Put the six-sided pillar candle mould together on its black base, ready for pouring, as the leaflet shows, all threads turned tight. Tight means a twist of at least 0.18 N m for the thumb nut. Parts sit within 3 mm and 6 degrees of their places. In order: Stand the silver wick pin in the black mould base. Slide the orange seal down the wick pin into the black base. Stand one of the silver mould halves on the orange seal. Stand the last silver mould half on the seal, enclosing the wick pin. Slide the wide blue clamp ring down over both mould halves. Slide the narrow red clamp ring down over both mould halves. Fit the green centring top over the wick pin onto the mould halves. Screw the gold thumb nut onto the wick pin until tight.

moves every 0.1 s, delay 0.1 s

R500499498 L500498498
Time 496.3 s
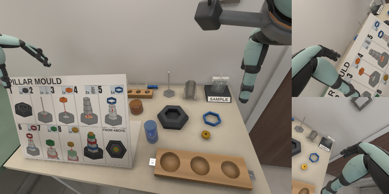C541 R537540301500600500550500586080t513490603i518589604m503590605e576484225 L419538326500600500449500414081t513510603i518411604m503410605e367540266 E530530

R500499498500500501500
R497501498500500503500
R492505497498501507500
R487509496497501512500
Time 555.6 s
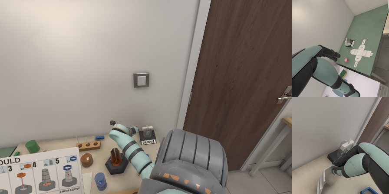C533 R479662394477588541587500550000t513533605i520543606m505545605e514629306 L378547151500600500592500460081t513510603i518411604m503410605e446545103 E433533

R501489501t502520492i498493496m500492496
R501478500i498492496e499499502
R500464500t503518493e495499503
R500454500e488499503
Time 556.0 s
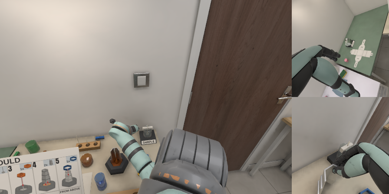C533 R479656394477588541587499550000t512534604i521544605m506545605e513629306 L378547151500600500592500460081t513510603i518411604m503410605e446545103 E433533

R500449500e483498504
R500449500500499500500e483496507
R498455497500491500500
R497463494500482500500
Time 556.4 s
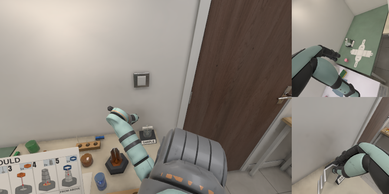C533 R478634394476588540585500553000t513534605i521544605m506545605e507628309 L378547151500600500592500460081t513510603i518411604m503410605e446544103 E433533

R498475492500477500500
R497486491500474500500e529501502
R496492490500473500500e534499503
R496494490500472500500e534498503
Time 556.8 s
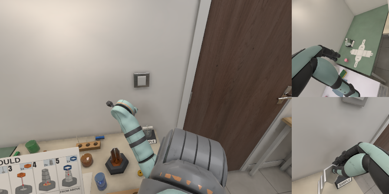C533 R475625389462589527557499582000t513534605i521544605m506545605e518628310 L378547151500600500592500460081t513510603i518411604m503410605e446545103 E433533

R496496491500472501500e534496504
R495497491499472501500e533494506
R495497490499473500500e532492508
R495497491499473500500e530490508
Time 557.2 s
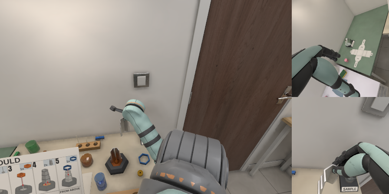C533 R473623384455589511523499597000t513534605i521544605m506545605e532626312 L378547151500600500592500460081t513510603i518411604m503410605e446545103 E433533

R495497491499472501500e527489509
R495497491499472501500
R495498491499473501500
R495497491499473501500
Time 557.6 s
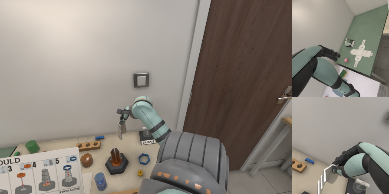C533 R470622379455589491481500598000t513534605i521544605m506545605e542620316 L378547151500600500592500460081t513510603i518411604m503410605e445545103 E433533

R494497492499472501500
R493497492499472500500e506488515
R494497491499473500500t504518493m498491496e502489515
R494496491499473501500e500489516
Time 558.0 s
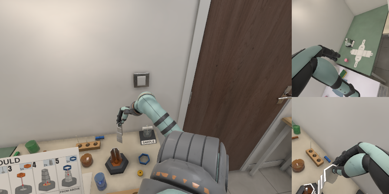C533 R468622374463589473442500581000t513534605i521544605m506545605e545615323 L378547151500600500592500460081t513510603i518411604m503410605e445545103 E433533

R493496490499473501500
R493496490500473500500
R493497490500473500500
R493497490499472500500e488488520
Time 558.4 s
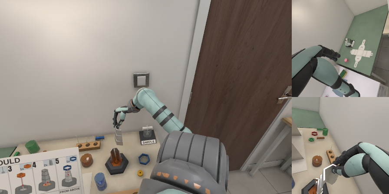C533 R465621369477589460414500551000t513534605i521544606m505545605e544610331 L378547151500600500592500460081t513510603i518411604m503410605e445545102 E433533

R492496490499472500500e485488520
R492496489500473500500e485487519
R492496489500473500500e484487518
R493496489499473500500e482486518
